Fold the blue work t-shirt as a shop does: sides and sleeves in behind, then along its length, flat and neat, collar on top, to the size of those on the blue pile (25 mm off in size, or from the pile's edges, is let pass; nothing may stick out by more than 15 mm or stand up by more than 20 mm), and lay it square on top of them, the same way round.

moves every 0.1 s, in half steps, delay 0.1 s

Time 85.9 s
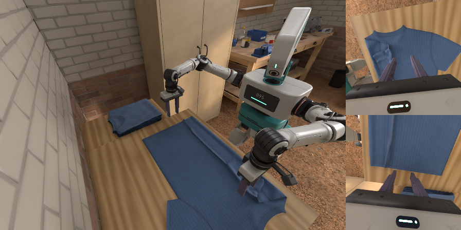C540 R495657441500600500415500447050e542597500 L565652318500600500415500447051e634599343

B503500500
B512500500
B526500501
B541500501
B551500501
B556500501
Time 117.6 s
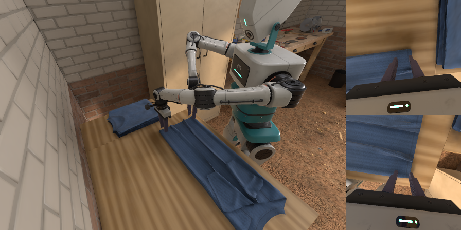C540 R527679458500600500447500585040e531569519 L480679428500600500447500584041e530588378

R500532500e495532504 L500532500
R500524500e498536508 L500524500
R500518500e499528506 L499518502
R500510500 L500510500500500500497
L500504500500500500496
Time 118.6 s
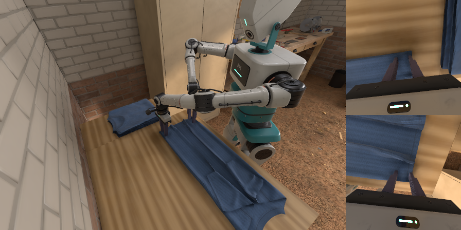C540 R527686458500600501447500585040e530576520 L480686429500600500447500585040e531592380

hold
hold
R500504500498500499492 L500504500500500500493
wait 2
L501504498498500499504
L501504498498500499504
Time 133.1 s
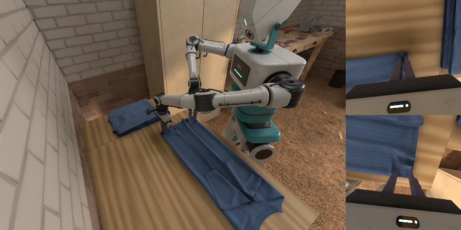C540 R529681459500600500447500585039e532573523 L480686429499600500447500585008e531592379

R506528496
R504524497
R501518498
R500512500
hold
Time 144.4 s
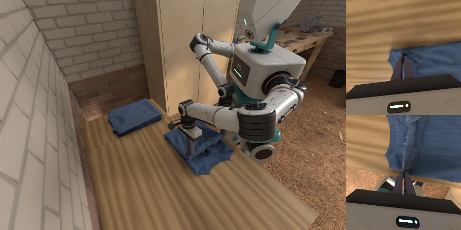C540 R568667401509599486448516584006e535561467 L519667369509599486448517584007e552572322

R514530476491500495500e485552503 L514528476492500494500e493506505
R514526478492500494500e483560507 L514526478491500495500
R512522481491500495500e486556511 L510524480491500495500
R512522481491500495500e487556512 L512524481491500495500
R511520483493500496500e491548509 L511520483493500496500e497514501
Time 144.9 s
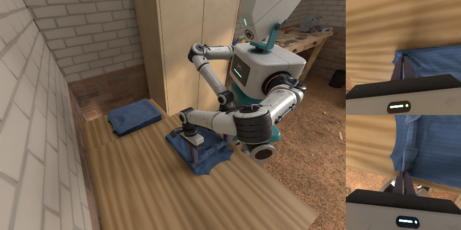C540 R572675395513597479449525582006e531576468 L523675363514597478449526582007e550574323

R507518486495500497500e495536504 L510516485495500497500e503518495
R505510491496500498500 L507510490
hold
R502500501498500499500
hold
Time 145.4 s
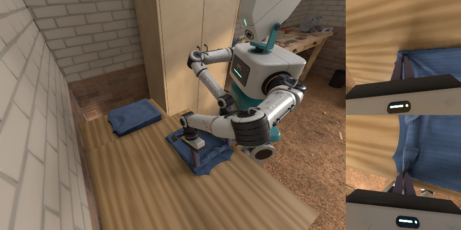C540 R574678393515596476449529581006e531581469 L524678360515596475449529581007e551576323

R500500500
hold
hold
R500500500500500500516 L500500500500500500516
hold
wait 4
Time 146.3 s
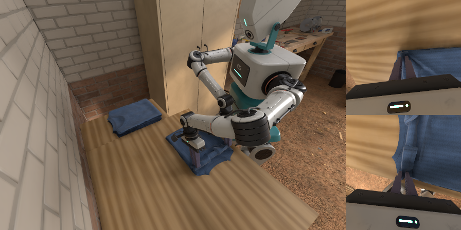C540 R574678393516596475449529581022e531581469 L525678361515596475449529581023e551576323

hold
R502502496 L500504500498500499500
R504506493498500499500 L501506498
R504506493 L503506495498500499500
R503506495496500498500 L504506493497500496500
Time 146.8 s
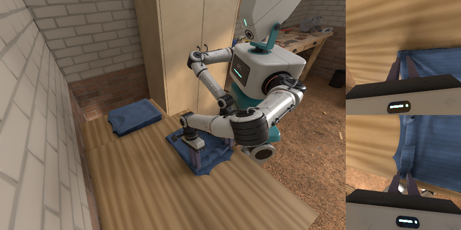C540 R574679392516595475449530581022e531582469 L525679360516595474449530581023e550577323

R504506493496500498500 L505506491
R505506491496500498500 L506506492496500498500
R508506488495500497500 L508506488495500497500
R510506485494500495500 L510504485493500496500e501512498
R512504481492500494500 L510504480491500495500e503518495
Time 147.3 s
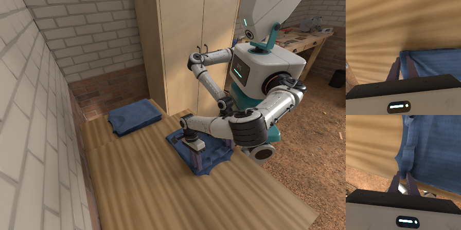C540 R576680389518594471450534579022e531585469 L526680358518594471450535580023e550578324

R514502476489500495500e499532506 L514504476490500493500e499516497
R515502474489500495500e499546511 L515504474490500493500e499508497
R515502474490500493500e501540507 L518502473489500495500
R517500471488500492500 L517498471488500494500
R520498470486500493500 L517498471487500491500
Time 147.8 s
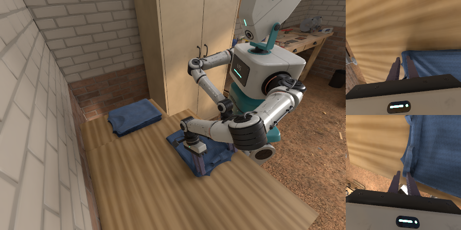C540 R580681383524590463452544576022e531594470 L530681351523590462452544576023e550581323

R515494474488500494500 L515496474488500492500
R512492481489502495503 L513492480489500495500e501506498
R505484489495502497503 L507484490495500497500
R502476496498500499506 L504476497498500499506
R500466500 L499466502
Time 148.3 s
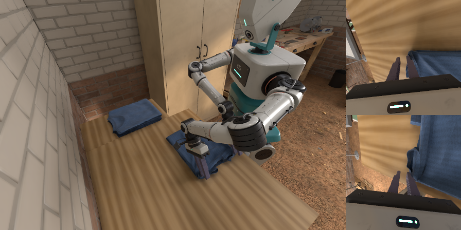C540 R583679378528585455455553572022e531596471 L534679346528585455455553572023e550581323

R498458504500500500503 L498460504500500500509
R497456505 L497454505
R495456509502500501504 L494454508502500501504
R488454519505500503500 L488454519505500503500
R483452529511498505500 L483452529509500505500
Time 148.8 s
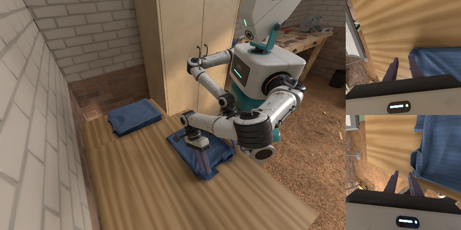C540 R582666379527586456455552573035e529588474 L533666347527586456454551573036e553575321

R479452537512498506500 L477452536512500506500
R476454537514500507505 L476454537514500507505
R476458537514500507500 L476458537512500508500
R481464533512500508500e501454512 L478464534510500507500
R487478520 L487478520507500504500
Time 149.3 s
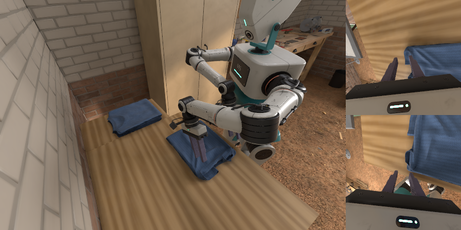C540 R576654389521592466451540578040e529575478 L526654357521592466452540578041e554570321

R496494507504500502500
hold
hold
hold
R500500500
R495500506498496499506 L504500502501494503506
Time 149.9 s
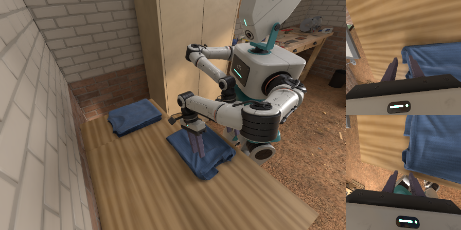C540 R575652391520593468451537579040e529574478 L525652359520593468451538579041e554569321

R486500520496488503500 L511500505499486506500
R477500531495482506513 L516500508500480509513
R473502536495480506500 L518502509500478509500
R473502536495480506508 L519502507500476509507e507496495
R473502536495480506500 L516502508499474511500e507494495
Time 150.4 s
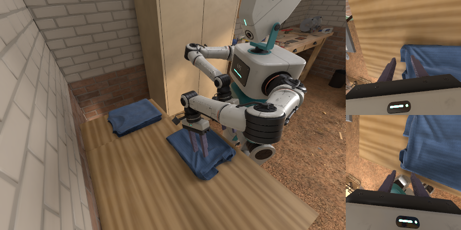C540 R570652398521592467439538570061e527575489 L529652360518594471437534570061e556569319

R471502535495480506507 L518502509499474511508e512494490
R471504535495478506500 L518502509500474509500
R469504534494476508507 L518502509500474509507
R469504534494478508500 L520504510500474509500
R469504534494478508508 L520504510500472509508
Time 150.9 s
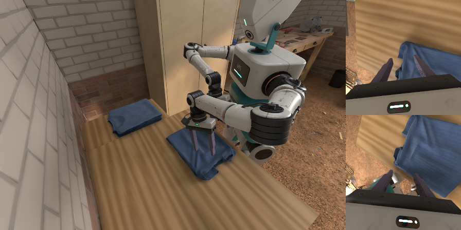C540 R562653407521591466424538553075e527578503 L534653363516595474419527551076e559569317

R468504531494476508500 L517504511500472509500
R468506528494476508507 L517506511500472509507
R468506527494476508500 L518506509500472509500
R468506527493474510506 L518506509498472508506
R468506524493474510500 L517508511499474506500
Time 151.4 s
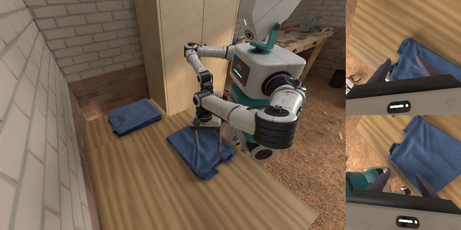C540 R553654415522591464411534531096e528581514 L539654366514597478406519527097e561569315

R469508520493476510506 L517508511499474506506
R472508515495476511500 L515508510499474506500
R471510512495474511505 L513508509498472508505
R469510513495472511500 L513510509498472508500
R466512510495472511506 L514514512499472506506e496498503
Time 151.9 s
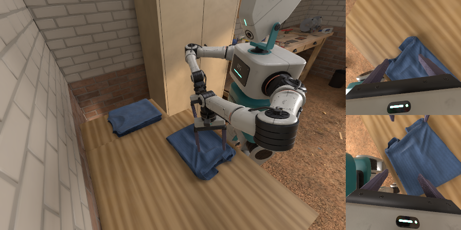C540 R545657420523591464404526506107e530584519 L543657368512597480401513501108e561571315

R463516506492472512500 L513518514499472506500
R462518503492470512505 L512518513499470506505
R462518503494470512500 L512520513499470506500
R463518502494472512504 L512522513497474505504
R464520500495474511500 L509524513497476505500
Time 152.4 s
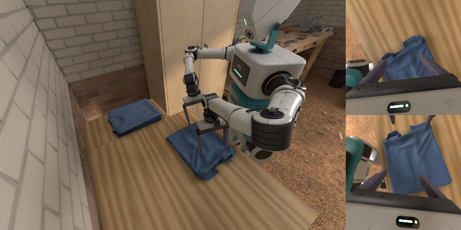C540 R534661422523591464404515477122e530589519 L546662372512598481404506473123e558572316

R467522499495476511504 L509524513499476506503
R468522497495478511500 L506524510500478504500
R472524497495482509500 L507524508498482504500
R477524497495484506500 L504524509498486504500
R483524498495486504500 L505524507501490503500
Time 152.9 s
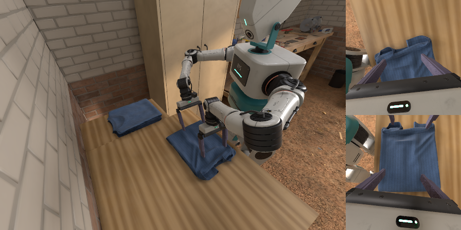C540 R526667421523591464410505457126e530594517 L549668375511598482411502455126e555576319

R487522498497490505500 L503522504501492503500
R492522498500494504500 L501522503500494500500
R494524499499496502500 L500522504500496500500
R494526499499496502500 L501524503499496502500e490508511
R496526498499496502500 L500524500
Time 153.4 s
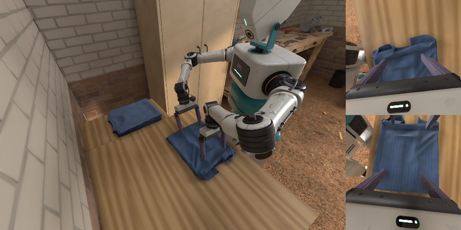C540 R523673421523591464414502450126e530597515 L549674376511598482414501449126e553579320

R497526496499496502500 L499522502500498500500
R496528498 L499522502
R497528501499500502500 L502522501
R500526500e500506496 L502522501
R500520500 L500516500
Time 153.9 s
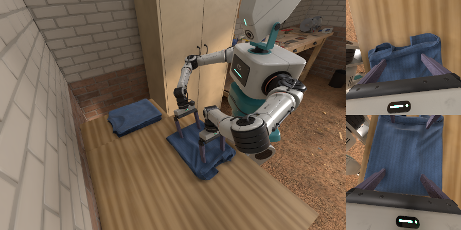C540 R523681420523591464415500447126e530601513 L549681376511598482415500448126e551582322

hold
hold
L500500500
hold
L500500500500498500500
R500504500
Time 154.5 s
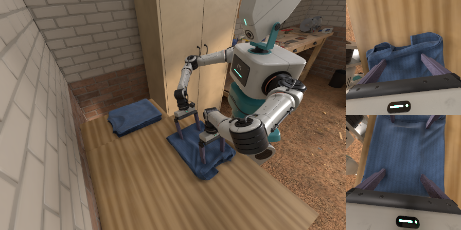C540 R522683420522591464415500447126e530601513 L549683376511598482415500447126e551583322

L502498496
R500504500 L505498489
L508500484
L511502483
L513500480
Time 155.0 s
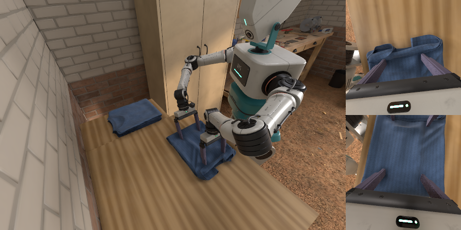C540 R522683420522591464415500447126e530601513 L551682374511598482415500447126e554583319

L514500478
L514502478
L514502476e529510474
L517502475e538516470
L518502473e536512473
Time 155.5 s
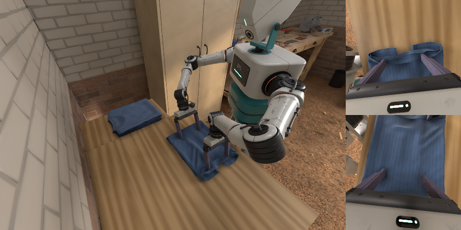C540 R522683420522591464415500447126e530601513 L555683368511598482415500447126e562585312

L517504471e535504475
L517504471e543514473
L516502472
L518502473
L516502472
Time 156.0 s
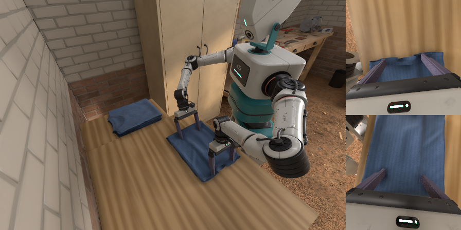C540 R522683420522591464415500447126e530601513 L560683360511598482415500447126e573587306

L515500474
L514498476
L513498480
L509496487
L505494491e525508490
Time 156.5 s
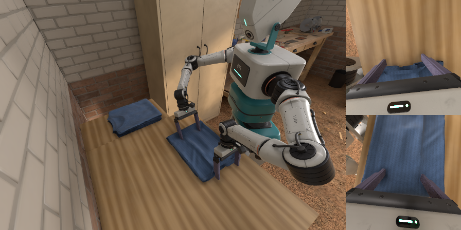C540 R522683420522591464415500447126e530601513 L563683354511598482415500447126e581586302

L504490493e522508493
L503484495500500500500e516498495
L499478497e514492494
L501476498
L501476498
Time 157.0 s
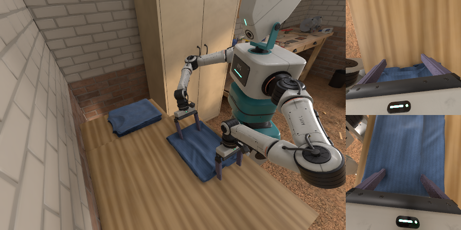C540 R522683420522591464415500447126e530601513 L564679352511598483415500447126e587586300

L501478498
L500484500
L500492500
hold
hold
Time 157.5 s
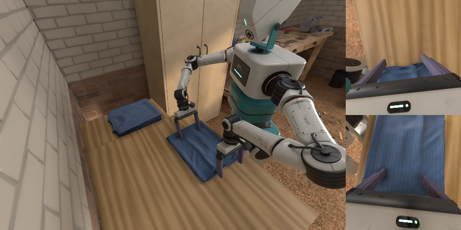C540 R522683420522591464415500447126e530601513 L564674352511598482415500447126e589585300

hold
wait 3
L495496515500500500488
L490492529500500500470
L484492537
L484494541500500500460
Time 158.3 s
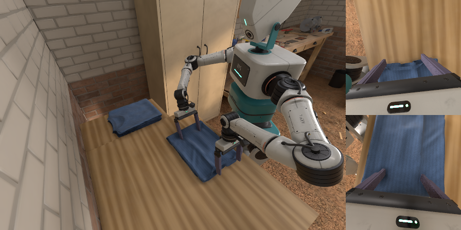C540 R522683420522591464415500447126e530601513 L562673357511598482415500447113e581585302

L484496541500500500466
L484498541500500500477
L483502538e448498527
L484506537502500501493e454498528
L484516532
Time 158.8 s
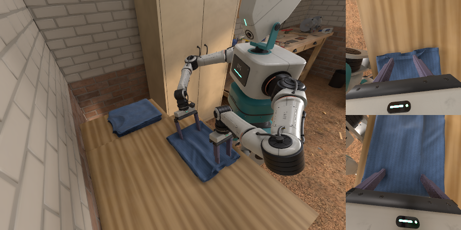C540 R522683420522591464415500447126e530601513 L558673368511598482415500447062e565585310

L487524529
L490526520
L495524511500500500500
L498520504
L500518500
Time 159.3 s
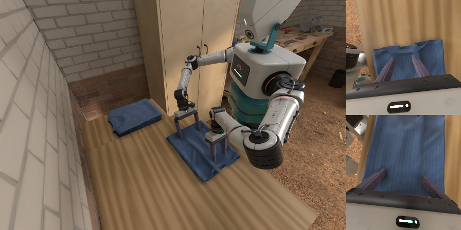C540 R522683420522591464415500447126e530601513 L556679373511598482415500447062e559588314

L501516498
L501514498
L501510498
L501508498
L504506493
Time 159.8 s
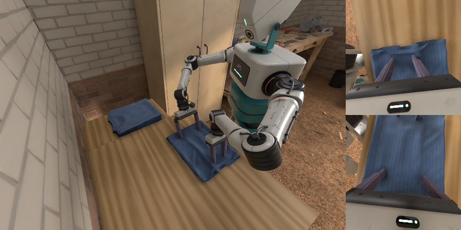C540 R522683420522591464415500447126e530601513 L556683373511598482415500447062e559591315

L506502488500500500497
L511500483500500500496
L512500481500500500508
L513502480
L514502476500500500490
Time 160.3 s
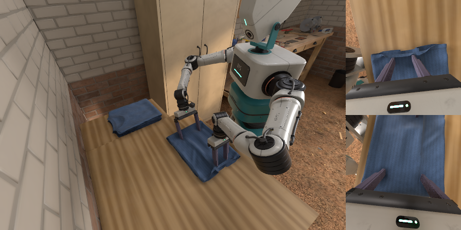C540 R522683420522591464415500447126e530601513 L558683369511598482415500447058e563591312

L516502472
L517502471
L521504468500500500509
L522504466
L517500471
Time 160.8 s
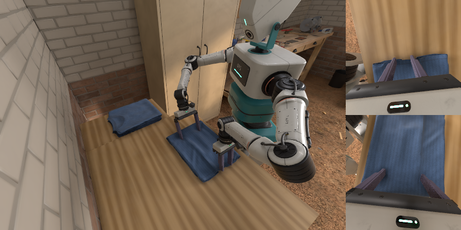C540 R522683420522591464415500447126e530601513 L563684361511598483415500447050e573590306

L514498478
L509494482
L507488486
L504484488
L500482491
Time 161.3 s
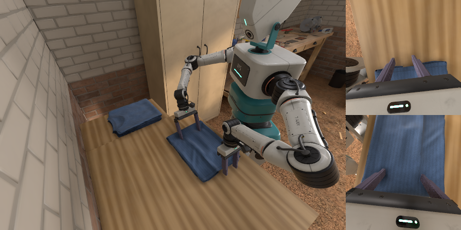C540 R522683420522591464415500447126e530601513 L566682355511598483415500447061e584588301

L497476496
L494472499
L491468500
L489468499499500497500
L487468500e494484499
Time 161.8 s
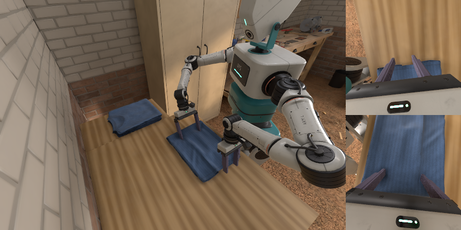C540 R522683420522591464415500447126e530601513 L565674354511598483415500447061e586586300

L488470501e493484501
L493482501
hold
hold
L500500500
hold
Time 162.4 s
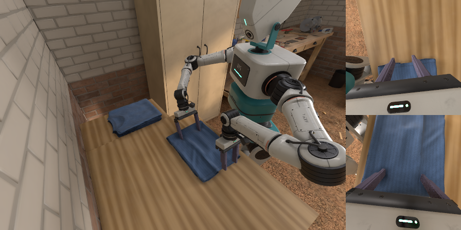C540 R522683420522591464415500447126e530601513 L563670354512598482415500447061e586584301

hold
R500490500 L493492501500506500500
R499478502 L484486501499514497500
R499472502 L479482503497516496500
R502470501499502497500 L479482505497516496500
R502468501499504497500 L479482505498518495500
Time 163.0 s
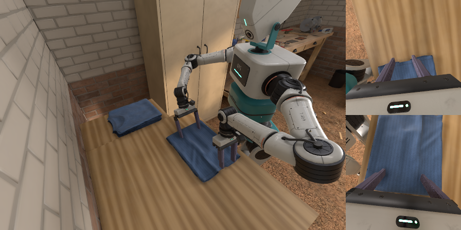C540 R523678420523590464415501448126e530598514 L559666355512597480410502457061e581582302

R502470501499506497500 L479482505498518495500
R504472502500506496500 L477482506498518495500
R504474502502506496500 L477482506498520495500
R504476502502508496500 L476482508498520495500
R507478504501510494497 L475482510498520495500
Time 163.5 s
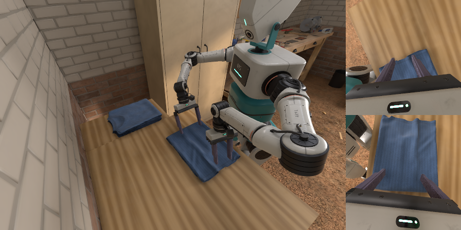C540 R523670421523590463411503454126e530595516 L553661357513596476404506474061e573579306

R509478505499512493500 L474482511497520492500
R512478504499516493500 L476482512497522492500
R516478504500520491500 L476484512497522492500
R519478503501522489488 L475486514497522492500
R521480504502524487500 L474488516497522492500e463484528
